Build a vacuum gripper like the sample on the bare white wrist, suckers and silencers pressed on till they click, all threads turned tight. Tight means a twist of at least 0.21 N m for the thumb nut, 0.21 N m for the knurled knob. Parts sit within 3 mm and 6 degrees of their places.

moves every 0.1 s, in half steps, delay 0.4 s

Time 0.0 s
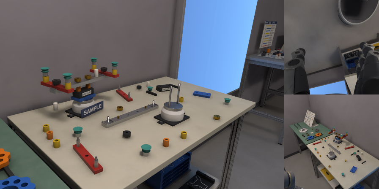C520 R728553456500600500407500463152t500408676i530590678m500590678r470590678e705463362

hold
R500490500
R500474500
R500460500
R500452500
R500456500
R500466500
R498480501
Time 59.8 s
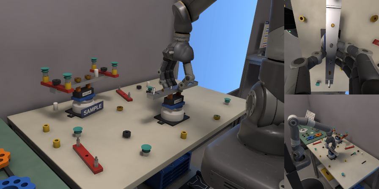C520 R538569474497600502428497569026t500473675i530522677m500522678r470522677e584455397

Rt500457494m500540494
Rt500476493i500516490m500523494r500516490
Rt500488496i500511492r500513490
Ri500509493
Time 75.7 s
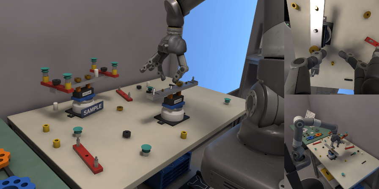C520 R536566489500600500421500561035t500473674i530623658m500531678r470622660e586458412

R517502475t500489502
R510502472t500490502
R504500469t500492501
R496500472t500496501
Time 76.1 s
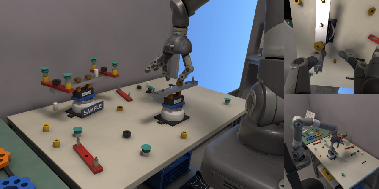C520 R541566488500600501421499561038t500470675i530623658m500531678r470622660e586457409

R493500478t500499500
R497500488t500504499
R500500496t500506499
hold
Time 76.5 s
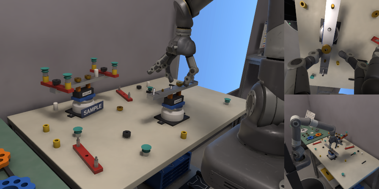C520 R542566482500600501421499561048t500460677i530623658m500531678r470622660e585456403

hold
R491500494t500503499
R484500489t500504499
R476500489
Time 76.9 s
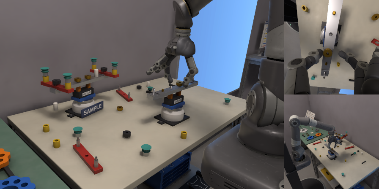C520 R541566481500600500421500561045t500463676i530623658m500531678r470622660e585456402

R472498494
R473500503t500505499
R474500512t500506499
R478500517
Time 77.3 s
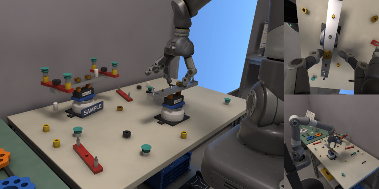C520 R538566479500600500421500561044t500464676i530623658m500531678r470622660e585456401

R482500524t500507499
R491500530
R498500527
R508500531
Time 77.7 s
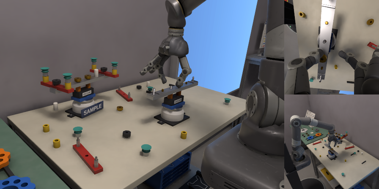C520 R532566480500600500421500562042t500466676i530623658m500531678r470622660e584457405

R513500527t500499500
R516500521
R520502516t500495501
R525502510t500494501
